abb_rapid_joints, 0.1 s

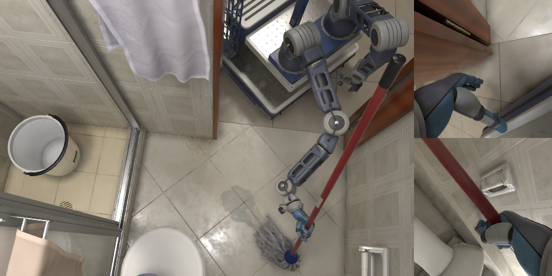R joints 12 99 -74 69 26 -71 -31, 803 -636 438, 53 -81 26, 83 56 6, 0, tips 29 55 86, 17 34 53, 5 33 53, -8 32 49. L joints -35 45 -10 145 44 -5 -11, 409 49 259, -60 12 -79, -79 -19 58, 81, tips 13 10 103, 18 -89 104, 3 -89 105, -11 -90 102. Torso joints 25. Camera 608 -916 1913, -23 16 -96, 61 79 -1
T_ROB_R: MoveAbsJ [12.1,99.3,-74.4,68.9,26.0,-70.9,-31.1], vmax, fine, tool0;
T_ROB_R: g_MoveTo 0.0;
T_ROB_R: Set_thumb [29.0,54.6,85.6];
T_ROB_R: Set_index [17.2,34.0,53.4];
T_ROB_R: Set_middle [4.5,33.3,53.5];
T_ROB_R: Set_ring [-8.1,31.6,48.9];
T_ROB_L: MoveAbsJ [-35.4,45.5,-9.8,144.7,44.1,-5.2,-10.9], vmax, fine, tool0;
T_ROB_L: g_MoveTo 80.6;
T_ROB_L: Set_thumb [12.6,10.3,103.3];
T_ROB_L: Set_index [17.8,-89.0,104.3];
T_ROB_L: Set_middle [3.4,-89.5,105.3];
T_ROB_L: Set_ring [-10.6,-90.1,102.1];
Set_torso [24.5];

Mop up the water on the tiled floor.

T_ROB_R: MoveAbsJ [13.6,99.9,-74.3,63.5,27.1,-70.1,-33.4], vmax, fine, tool0;
T_ROB_R: Set_thumb [28.8,54.9,85.3];
T_ROB_R: Set_index [17.9,41.1,48.6];
T_ROB_R: Set_middle [4.4,42.2,50.6];
T_ROB_R: Set_ring [-8.2,34.8,44.4];
